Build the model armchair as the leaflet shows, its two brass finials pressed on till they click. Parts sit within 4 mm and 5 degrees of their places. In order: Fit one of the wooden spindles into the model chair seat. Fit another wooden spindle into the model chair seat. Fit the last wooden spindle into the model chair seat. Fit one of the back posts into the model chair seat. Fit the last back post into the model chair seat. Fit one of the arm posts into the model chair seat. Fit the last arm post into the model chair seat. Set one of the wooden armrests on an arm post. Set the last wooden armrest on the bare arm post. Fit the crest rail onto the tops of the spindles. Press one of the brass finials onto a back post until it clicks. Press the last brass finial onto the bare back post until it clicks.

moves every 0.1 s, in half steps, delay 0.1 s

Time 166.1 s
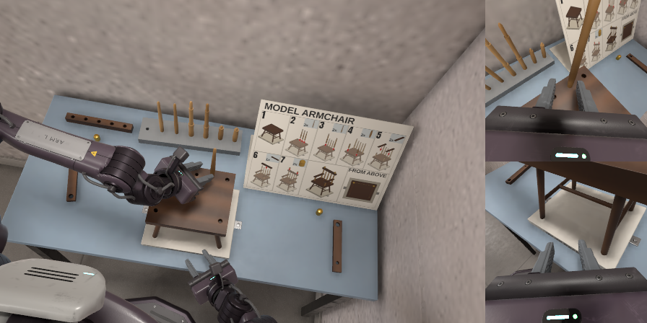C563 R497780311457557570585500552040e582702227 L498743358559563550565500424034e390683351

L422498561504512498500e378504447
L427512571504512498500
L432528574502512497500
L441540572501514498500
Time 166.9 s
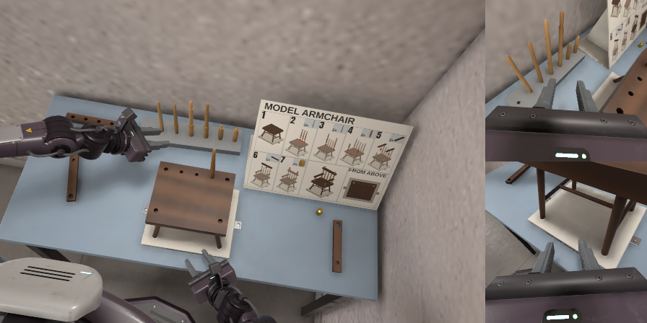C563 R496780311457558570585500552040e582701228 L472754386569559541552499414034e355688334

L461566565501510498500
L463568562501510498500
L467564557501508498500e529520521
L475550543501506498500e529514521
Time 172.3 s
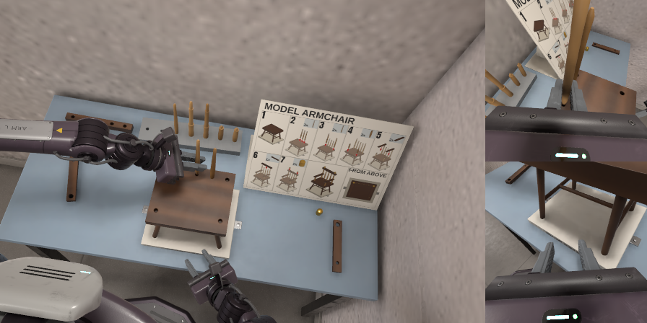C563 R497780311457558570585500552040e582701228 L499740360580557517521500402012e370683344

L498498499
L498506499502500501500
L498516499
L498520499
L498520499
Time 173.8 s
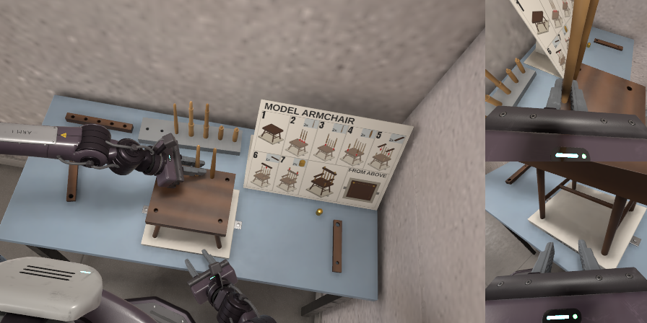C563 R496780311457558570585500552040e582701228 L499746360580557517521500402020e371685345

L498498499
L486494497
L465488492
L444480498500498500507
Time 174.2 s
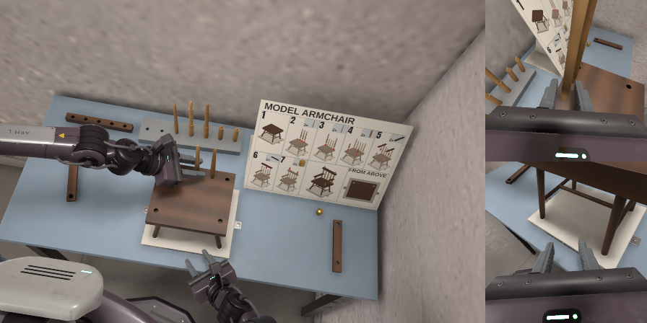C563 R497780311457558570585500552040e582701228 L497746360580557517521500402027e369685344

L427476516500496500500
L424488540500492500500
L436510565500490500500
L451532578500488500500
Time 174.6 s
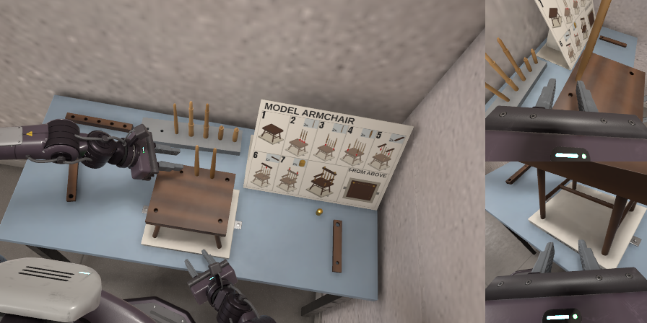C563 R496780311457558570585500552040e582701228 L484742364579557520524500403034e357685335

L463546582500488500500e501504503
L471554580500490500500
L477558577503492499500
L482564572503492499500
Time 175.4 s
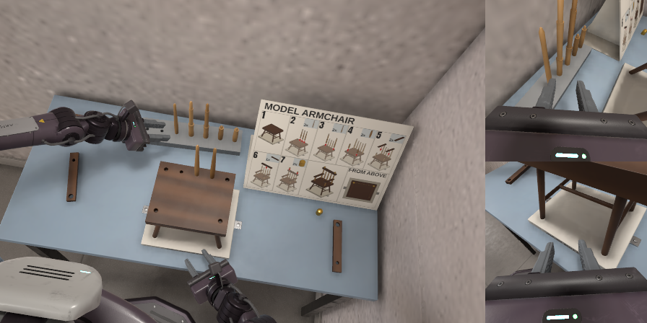C563 R496780311457558570585500552040e582701228 L471769400576557532538500408034e362691339

L494542538500494500500
L496524523
L498508508
hold
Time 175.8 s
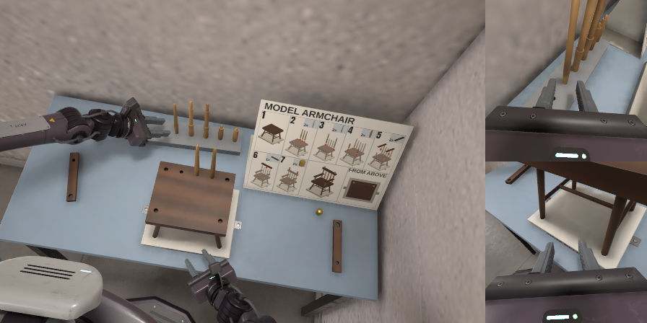C563 R496780311457558570585500552040e582701228 L470777408575557534541500409034e368696342

hold
L514506503
L531514511
L539516513
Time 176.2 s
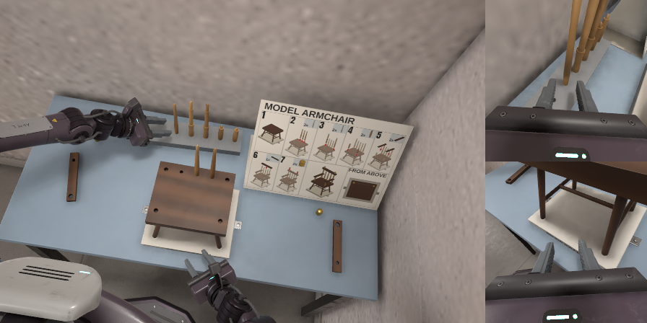C563 R496780311457558570585500552040e582701228 L471778408575557534541500409034e370697343

L538512515503500499500
L532508513
L525506509
L514502503
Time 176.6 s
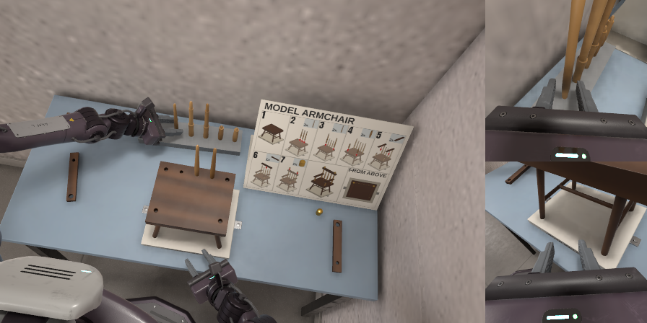C563 R496780311457558570585500552040e582701228 L480781412575557534541501409034e378700346

hold
hold
L498498499500498500466
hold
hold
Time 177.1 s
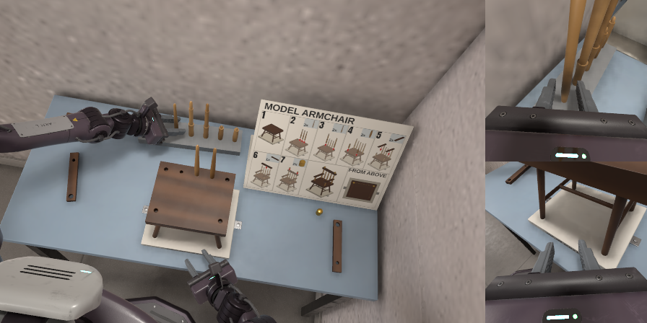C563 R496780311457558570585500552040e582701228 L481782413575557535542501409034e380701347

hold
hold
hold
hold
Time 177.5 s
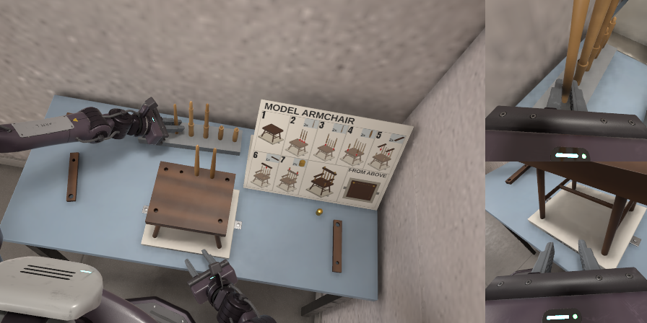C563 R496780311457558570585500552040e582701228 L481782413575557535542501409012e380701347

hold
L499476497
L498452495500502500500
L495438481e478460499
L490434465500504500500e467460493
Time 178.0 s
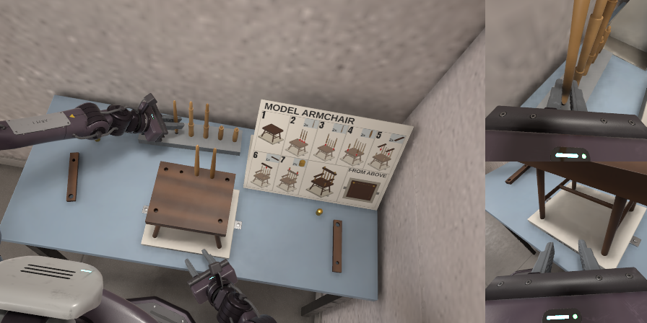C563 R496780311457558570585500552040e582701228 L481775412575557534541501409012e378699346

L490424448500506500500
L492420440500508500500
L499418437500508500500
L507420435498510499500
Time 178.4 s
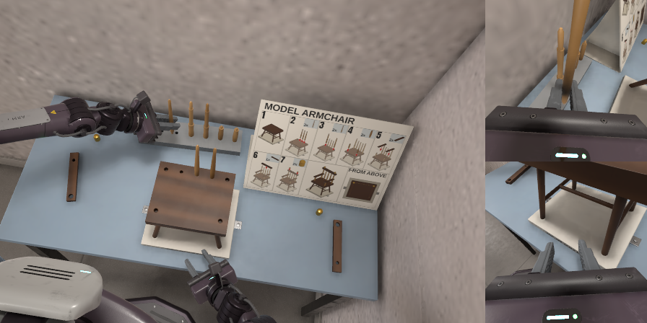C563 R496780311457558570585500552040e582701228 L479759400576557531537501407012e368690343

L516424431498510499500
L524432429500510500500
L531442421500512500500
L532456415499514502500
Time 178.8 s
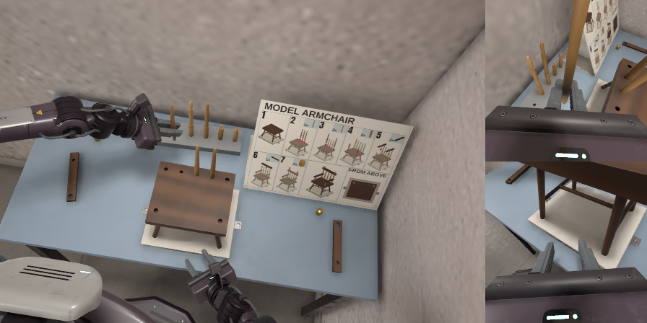C563 R496780311457558570585500552040e582701228 L483743385578556526531501405012e361685339

L527474412499512502500e503484502
L519490410500512500500
L509500427498510499500
L503504451498506499500
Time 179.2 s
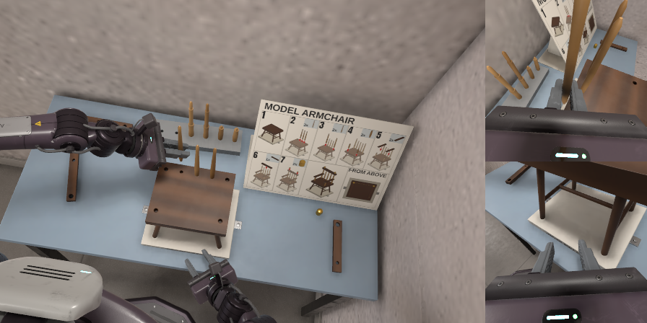C563 R497780311457558570585500552040e582701228 L489739366580557518522500402012e361682338

L500504475
hold
hold
L498498499
hold
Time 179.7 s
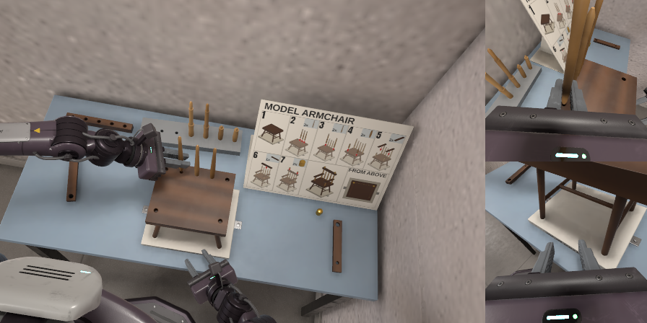C563 R496780311457558570585500552040e582701228 L489740362581557516520500402012e360683338

hold
hold
L498498499
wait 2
L499508497502500501500
L500516496
L502520497
L499520497
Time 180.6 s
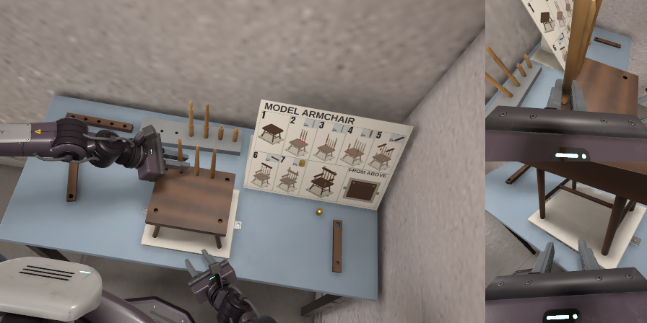C563 R496780311457558570585500552040e582701228 L489741362580557517520500402012e360683338

L499518497
L499516497
L499510497
hold
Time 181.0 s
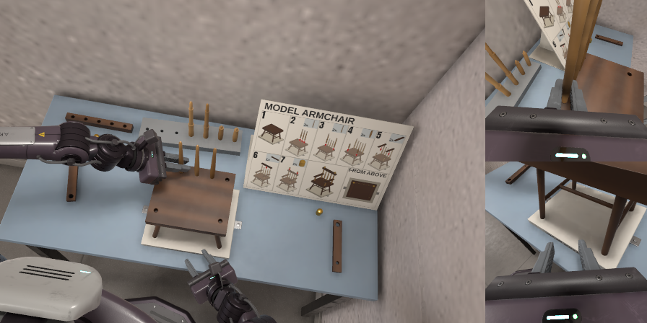C563 R496780311457558570585500552040e582701228 L489746362580557517520500402012e361685339

hold
L498500499499500502515
hold
hold
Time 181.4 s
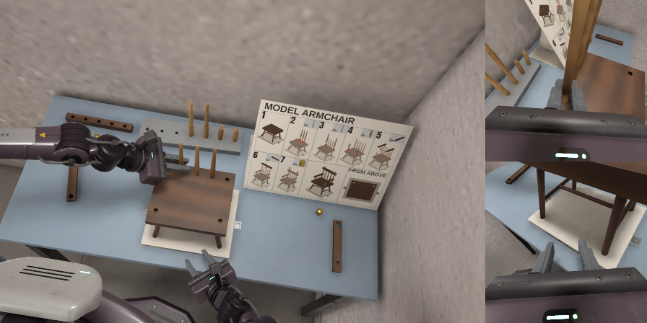C563 R496780311457558570585500552040e582701228 L489746362580558517520500402012e361685339

hold
hold
hold
R510492499500500500484 L490494494
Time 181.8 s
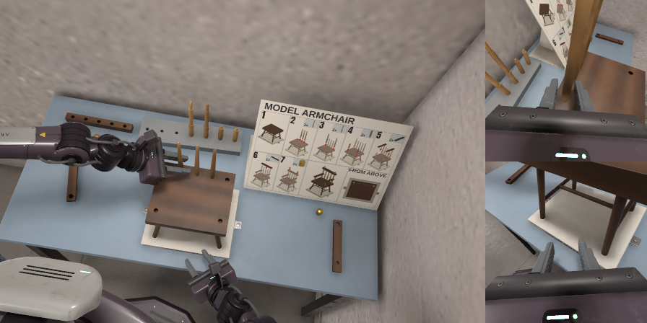C563 R496780311457558570585500552040e582701228 L489746362580558517520500402027e361685339

R531478499 L471490490
R553462500500502500500 L448484491
R570450503 L429482496
R579442510498502499500 L420486507
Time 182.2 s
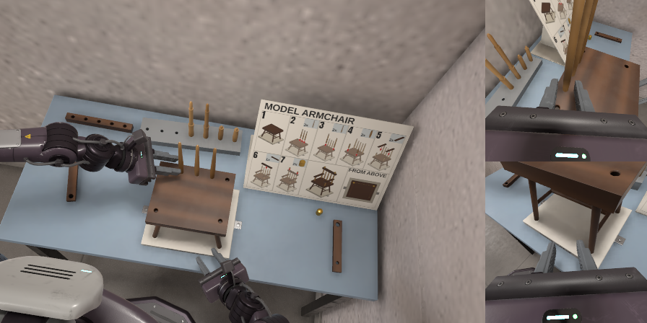C563 R505774311458558570586500552027e582695220 L481744361580558517520500402027e355685334

R583440520498504499500 L423494523
R581442532 L436500528
R578444542498502499500 L454502524
R573448553498502499500 L473502515
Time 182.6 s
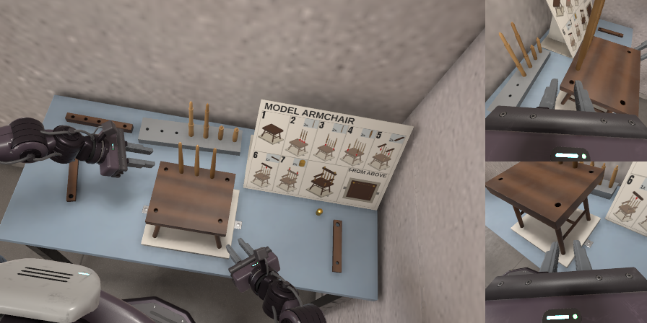C563 R523761317459558570587500550024e579688206 L465743365580558517520500402027e344685322

R568450562500504500500 L490500506
R558454572500504500500
R549458580498504499500
R537464588
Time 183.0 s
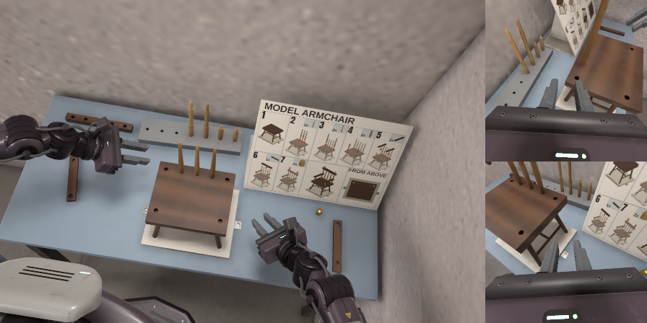C563 R536752329461559571588500548024e580687210 L463743367580558516520500402027e343685320

R526472595501504498500e519494589
R513480599501504498500
R500488601501504498500
R485498600500504500500
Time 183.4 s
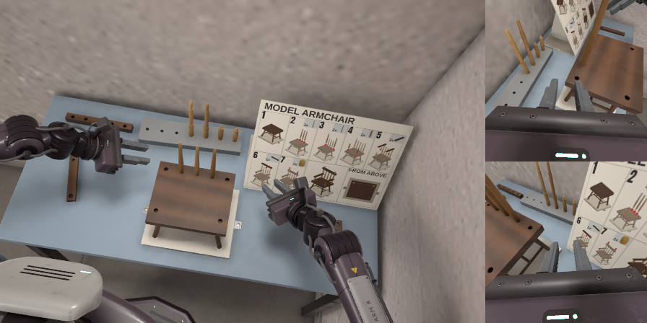C563 R542745354463560571589500546024e583686229 L463743367580558517520500402027e343685320

R473508597500504500500
R461514593
R451524587501504498500
R441530579e466512596
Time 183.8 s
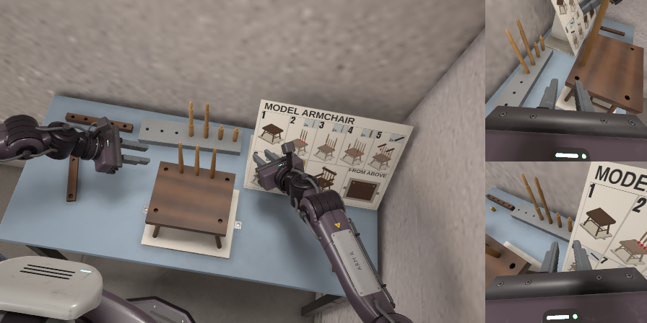C563 R536748375465560572590500544024e581687251 L463743367580558517520500402027e343685319

R434534571
R431538564502502501500
R427544555 L499498497
R424546549
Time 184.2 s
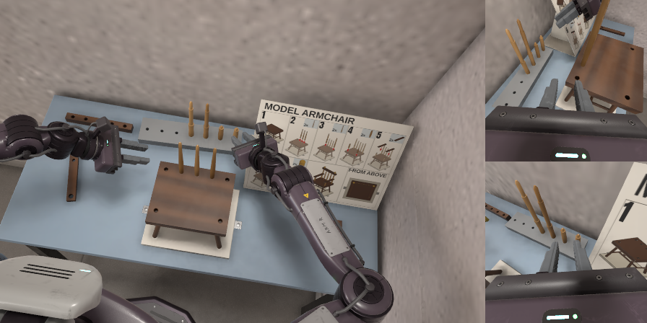C563 R523754390466560572590500543024e573691271 L463743367580558517520500402027e343686319

R423544542501502498500
R433538533
R450530522
R472518512
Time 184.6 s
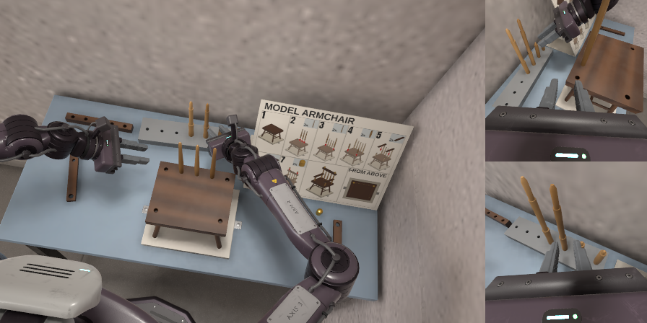C563 R505765401467560573591500542024e562698284 L463743367580558517520500402027e342686319

R489506503
hold
hold
hold
hold
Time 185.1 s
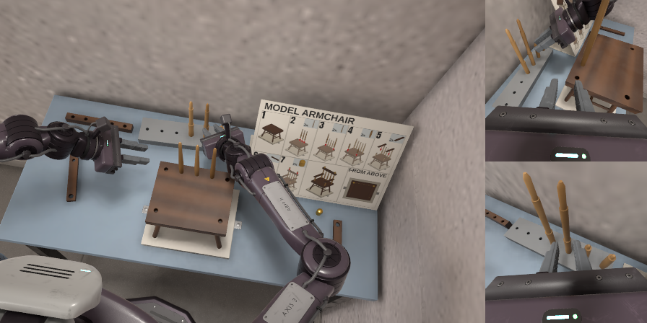C563 R503767402467560573591500542024e558700287 L463743367580558516520500402027e343686319

hold
R503498495 L502498497
hold
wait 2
R496506511
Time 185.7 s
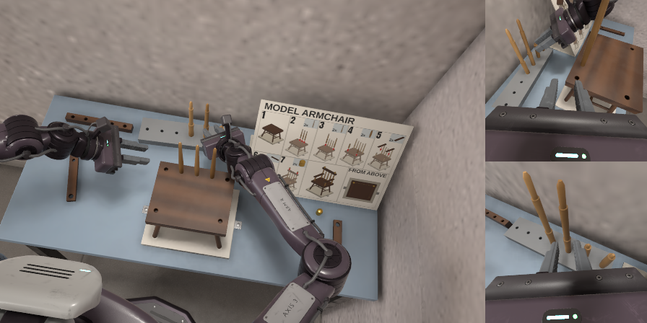C563 R503767402467560573591500542024e559700287 L463743367580558517520500402027e343686319

R490514526502500501500
R486516533
R487512534
R488508530
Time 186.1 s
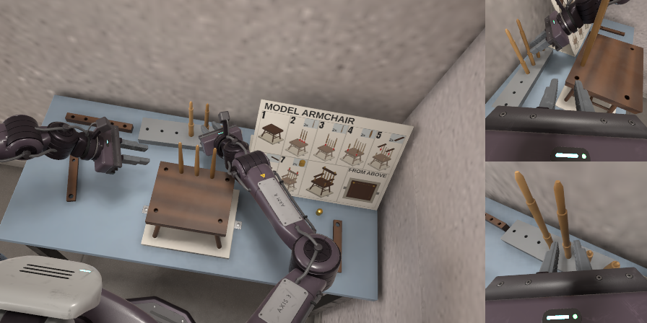C563 R501769407466559573591500542024e554702290 L463743367580558517520500402027e343686319

R490506522
R494502510
hold
hold
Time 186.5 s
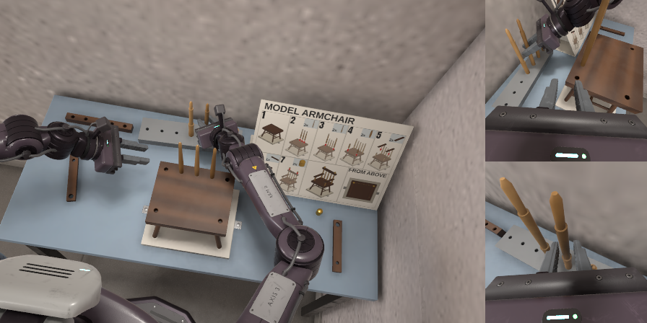C563 R499771412466559573591500542024e548703294 L463743367580558516520500402027e343686319

R502496497500502500476
R501498498
hold
L501500498
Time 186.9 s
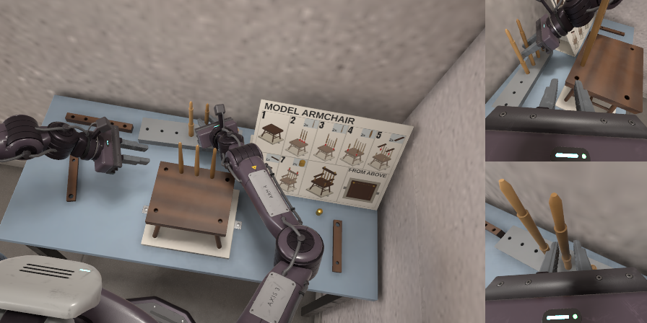C563 R499771413467559574591500541024e548703294 L463743367580558516520500402027e343686319

hold
hold
hold
hold
R501474498
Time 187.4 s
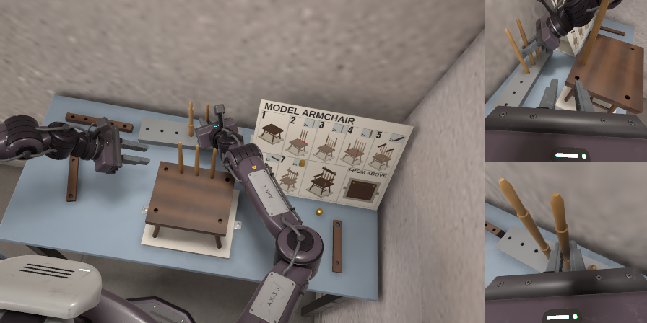C563 R499771413467559574591500541011e547703294 L463743367580558516520500402027e343686319

R506450494
R523444472500502500500
R545450450500506500500
R557448436501506503500
